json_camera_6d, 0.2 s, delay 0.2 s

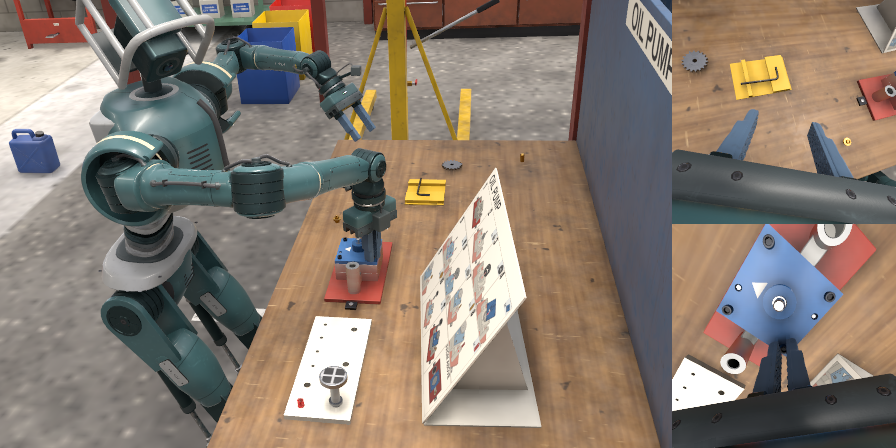R 77 63 1470, 8 86 51, 76 -38 53, 8. L 70 -241 1788, 58 81 5, -57 46 -68, 59. Base. Camera 1743, -8 -86 -51
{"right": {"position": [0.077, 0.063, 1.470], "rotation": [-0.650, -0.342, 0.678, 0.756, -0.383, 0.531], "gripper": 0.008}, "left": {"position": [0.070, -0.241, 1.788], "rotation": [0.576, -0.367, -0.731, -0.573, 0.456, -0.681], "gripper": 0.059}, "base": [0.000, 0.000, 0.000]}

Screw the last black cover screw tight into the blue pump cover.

{"right": {"position": [0.077, 0.064, 1.469], "rotation": [0.237, -0.510, 0.827, 0.968, 0.057, -0.243], "gripper": 0.000}, "left": {"position": [0.070, -0.240, 1.788], "rotation": [0.576, -0.367, -0.731, -0.573, 0.456, -0.681], "gripper": 0.059}, "base": [0.000, 0.000, 0.000]}
